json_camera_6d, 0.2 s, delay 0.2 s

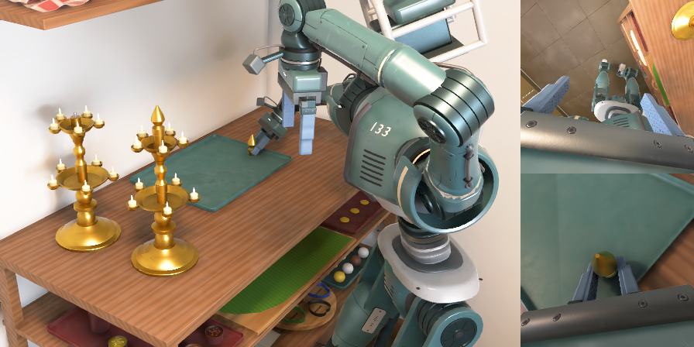R -23 -80 2163, -65 75 13, -32 -42 85, 28. L 62 -70 1153, -2 89 45, -20 -44 87, 110. Base. Camera 921, 2 -89 -45
{"right": {"position": [-0.023, -0.080, 2.163], "rotation": [-0.688, -0.508, -0.518, -0.324, -0.424, 0.846], "gripper": 0.028}, "left": {"position": [0.062, -0.070, 1.153], "rotation": [-0.979, 0.074, -0.190, -0.203, -0.443, 0.873], "gripper": 0.110}, "base": [0.000, 0.000, 0.000]}

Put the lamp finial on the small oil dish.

{"right": {"position": [-0.023, -0.082, 2.162], "rotation": [-0.689, -0.507, -0.518, -0.324, -0.424, 0.846], "gripper": 0.016}, "left": {"position": [0.062, -0.070, 1.153], "rotation": [-0.979, 0.074, -0.189, -0.202, -0.443, 0.873], "gripper": 0.110}, "base": [0.000, 0.000, 0.000]}
